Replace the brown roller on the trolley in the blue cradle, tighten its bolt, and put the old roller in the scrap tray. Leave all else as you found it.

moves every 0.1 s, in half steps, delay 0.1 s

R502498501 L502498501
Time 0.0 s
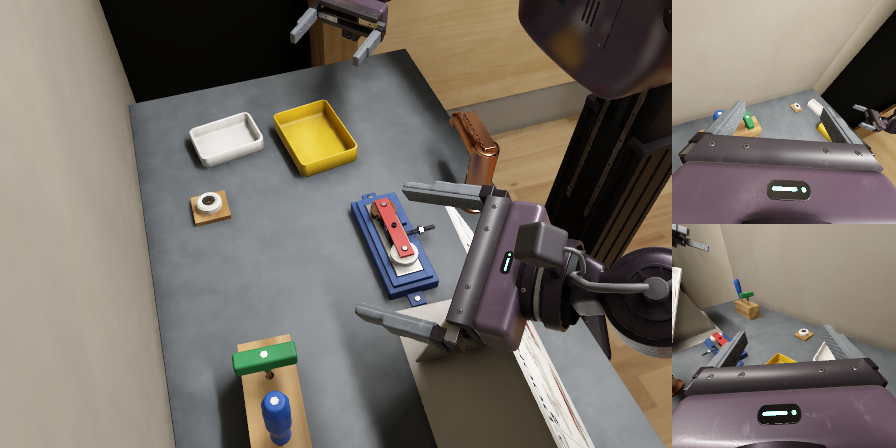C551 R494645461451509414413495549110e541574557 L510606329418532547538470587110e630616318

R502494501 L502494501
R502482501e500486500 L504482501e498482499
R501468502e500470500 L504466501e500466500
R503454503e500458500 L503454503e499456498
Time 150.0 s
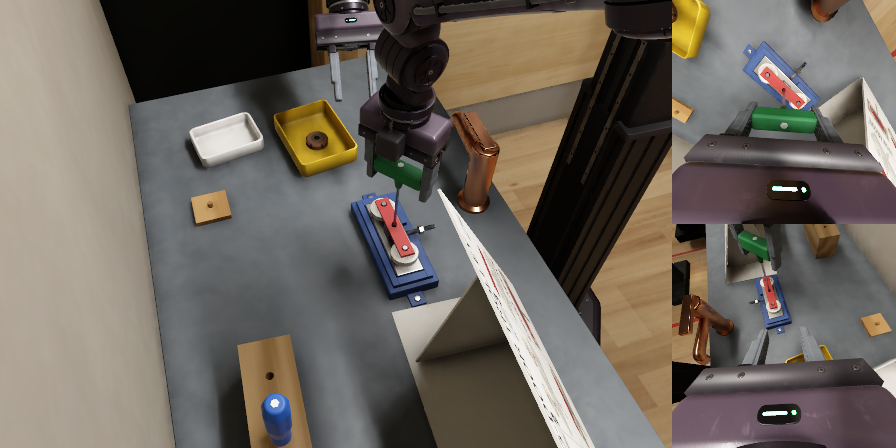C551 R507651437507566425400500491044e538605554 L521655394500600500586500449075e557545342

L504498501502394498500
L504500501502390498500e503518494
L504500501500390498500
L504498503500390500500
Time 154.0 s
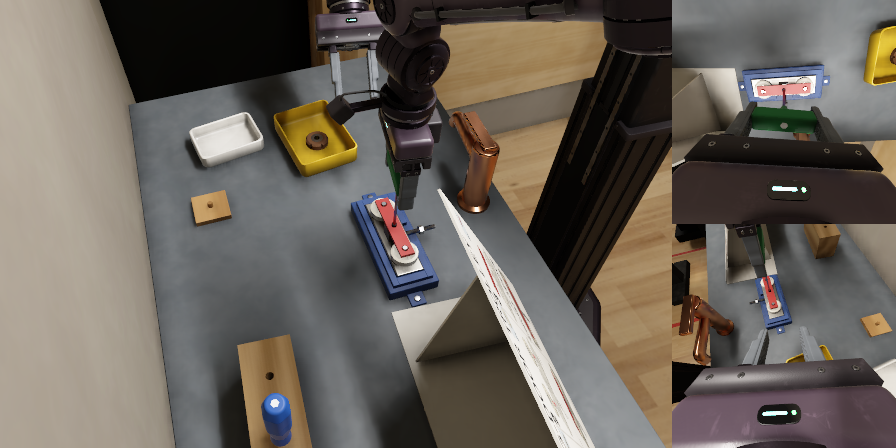C551 R507651437507566425400500491044e539606554 L521655394500600500507500600075e557548341

L504500501500608498500e498508500
L504500501500610498500
L504500501502610498500
L504500501502610498500e500500500
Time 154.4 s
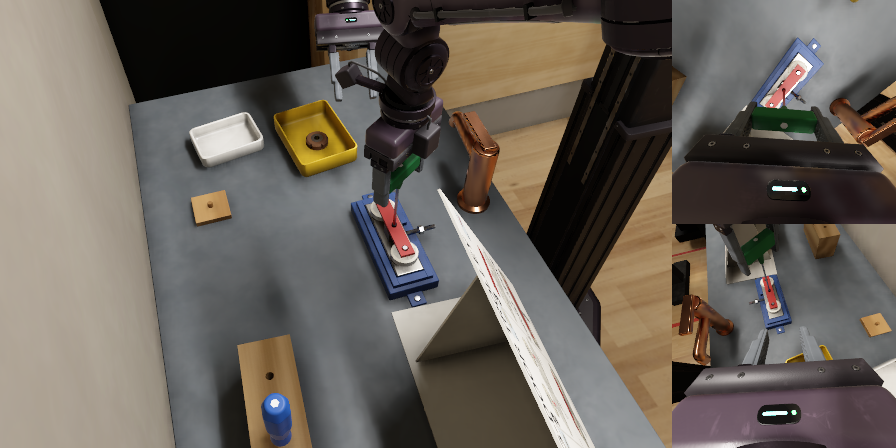C551 R507651437507566425400500491044e539605554 L521655394500600500571500570075e557548341

L504500501500610500500e500516498
L504500501500610498500
L502502500500610498500
L502504500500610498500
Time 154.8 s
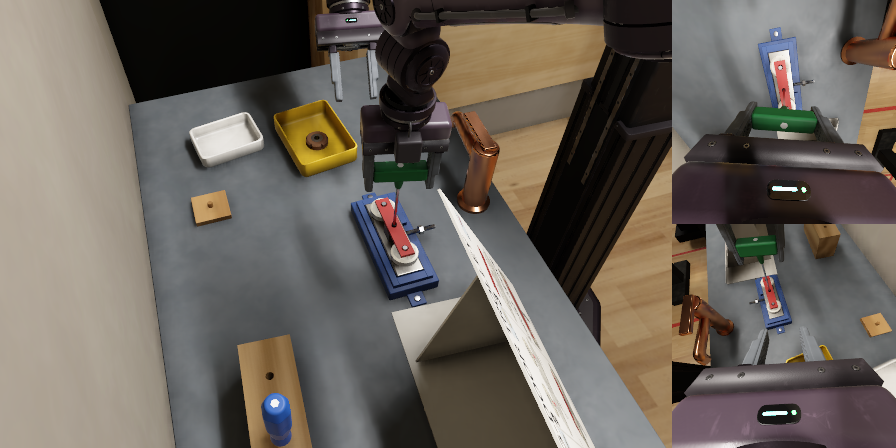C551 R507651437507566425400500491044e539605554 L521655394500600500599500484075e557547341

L504504501500610498500
L504504501500602498500
L504504501500564498500
hold
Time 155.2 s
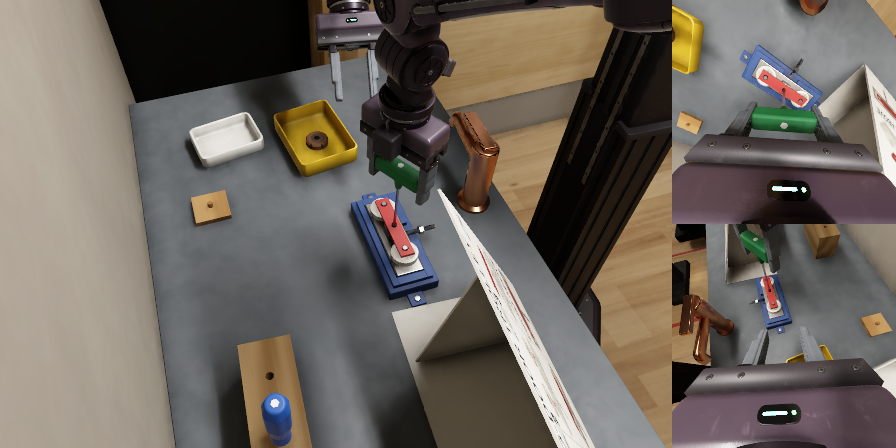C551 R507651437507566425400500491044e539606554 L521655394500600500567500425075e556544343

L504504501502504500500
hold
hold
L504500501500490498500
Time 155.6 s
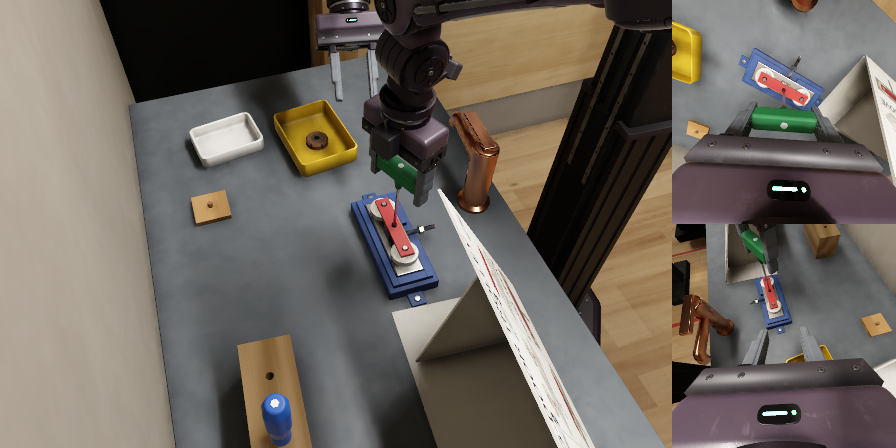C551 R507651437507566425400500491044e539606554 L521655393499600500565500424075e556544343

L504496501500478498500
L504496501500466498500
L504496501500452500500
L504496501502426500500
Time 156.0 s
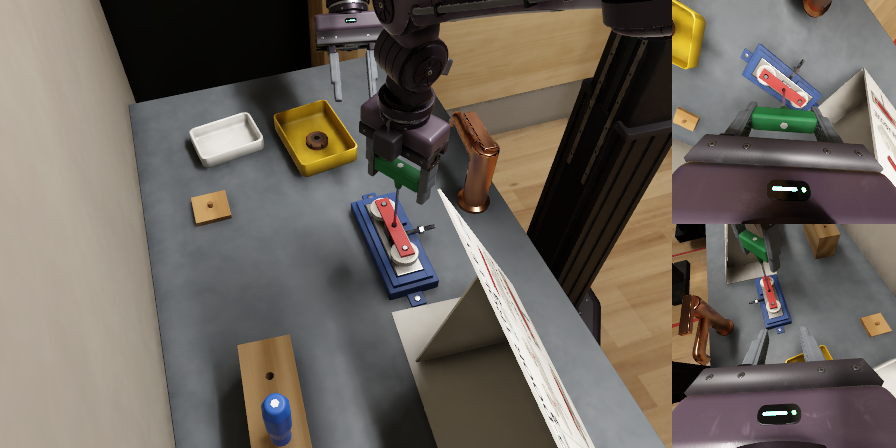C551 R507651437507566425400500491044e539606554 L521655393500600500579500438075e556545342

L504496501502404500500
L504498501502394498500
L504498501500390498500e501516496
L504498503500390498500
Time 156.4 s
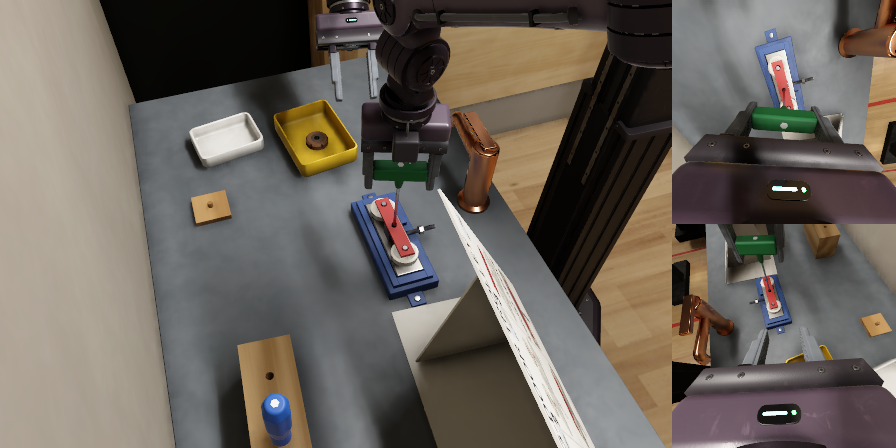C551 R507651437507566425400500491044e539606554 L521655393500600500599500517075e558550340

L504500503500390500500
L504500503500390500500
L504498503502390500500e503514496
L504498503502390500500
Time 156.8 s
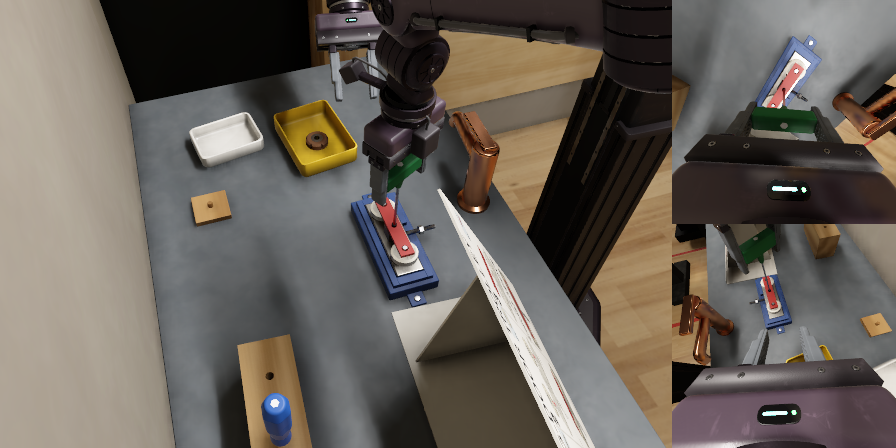C551 R507651437507566425400500491044e539606554 L521655394500600500554500584075e559554339

L504498503502390498500
L504498503502390498500
L504498503502390498500e500514500
L502500502500390500500
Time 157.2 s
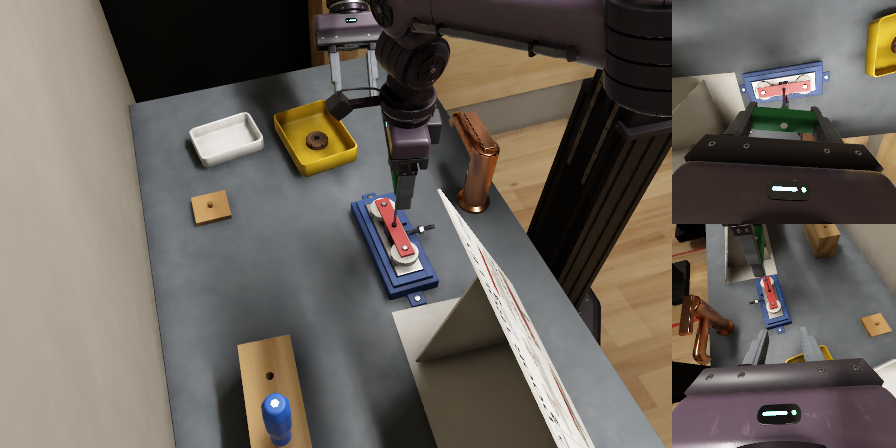C551 R507651437507566425400500491044e539606554 L521655394500600500484500599075e559557338

L502500502500390498500
L502498502502390498500
Re497502495 L502498500502390500500e500506500
L502498500502390500500e497488504
